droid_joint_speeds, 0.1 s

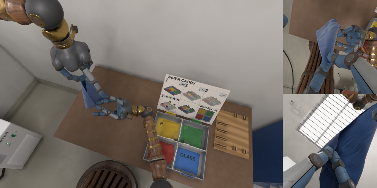R joints 56 23 -87 84 139 -85 -5, 497 52 359, -32 85 42, 93 37 -3, 0, tips 0 -4 181, 116 0 177, 0 11 183, -115 0 177. L joints 39 103 -77 122 107 -94 -120, 527 82 577, 0 1 -100, 91 -42 0, 0, tips 0 7 178, 115 0 177, -2 -8 179, -116 0 177. Torso joints 589. Base. Camera 257 -259 1090, 45 15 -88, 31 -95 0

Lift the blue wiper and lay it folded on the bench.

[0.12, 0.04, -0.09, 0.03, -0.11, 0.02, 0.07, 1.00, 0.000, 0.000, 0.000, 0.000, 0.000, 0.000, 0.000, 0.000, 0.000, 0.000, 0.000, 0.000, 0.03, 0.00, -0.09, 0.05, -0.03, 0.08, 0.51, 1.00, 0.000, 0.000, 0.000, 0.000, 0.000, 0.000, 0.000, 0.000, 0.000, 0.000, 0.000, 0.000, 0.012, 0.000, 0.000, 0.00]
